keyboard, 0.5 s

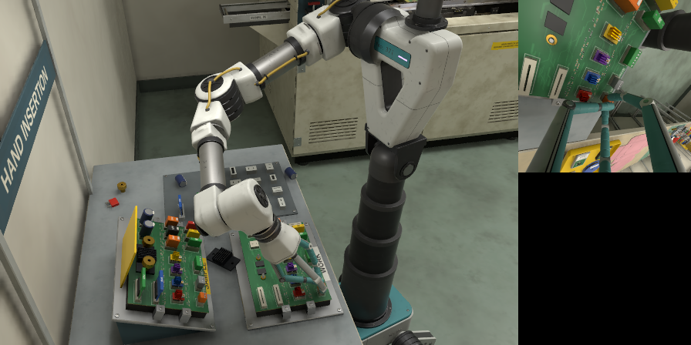R 120 841 676, 52 86 3, 85 -52 11, 16, tips 0 15 189, 11 7 200, -12 8 201. Base. Camera 892, 0 61 79, 100 1 0

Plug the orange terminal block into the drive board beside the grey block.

> f2 s1 x15
